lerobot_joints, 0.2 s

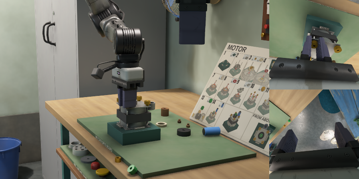R joints 52 61 -60 122 73 -95 55, 420 -300 361, 0 0 -100, 0 -100 0, 94. L joints 19 41 -73 121 30 -86 -73, 258 153 129, 0 0 -100, -56 83 0, 16. Torso joints 591. Base. Camera 400 -1014 418, -10 97 -21, 99 10 0
{"right_j1.pos": 51.7, "right_j2.pos": 61.3, "right_j3.pos": -60.3, "right_j4.pos": 122.0, "right_j5.pos": 72.6, "right_j6.pos": -95.0, "right_j7.pos": 55.2, "right_grip.pos": 100, "left_j1.pos": 19.4, "left_j2.pos": 41.3, "left_j3.pos": -72.8, "left_j4.pos": 121.1, "left_j5.pos": 30.2, "left_j6.pos": -86.4, "left_j7.pos": -72.9, "left_grip.pos": 17, "t1.pos": 590.7, "forward.pos": 0.0, "left.pos": 0.0, "turn_left.pos": 0.0}

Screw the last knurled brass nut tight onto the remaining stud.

{"right_j1.pos": 51.7, "right_j2.pos": 61.3, "right_j3.pos": -60.3, "right_j4.pos": 122.0, "right_j5.pos": 72.7, "right_j6.pos": -95.0, "right_j7.pos": 55.3, "right_grip.pos": 100, "left_j1.pos": 25.7, "left_j2.pos": 42.5, "left_j3.pos": -80.6, "left_j4.pos": 121.3, "left_j5.pos": 31.7, "left_j6.pos": -83.4, "left_j7.pos": -95.0, "left_grip.pos": 9, "t1.pos": 590.6, "forward.pos": 0.0, "left.pos": 0.0, "turn_left.pos": 0.0}
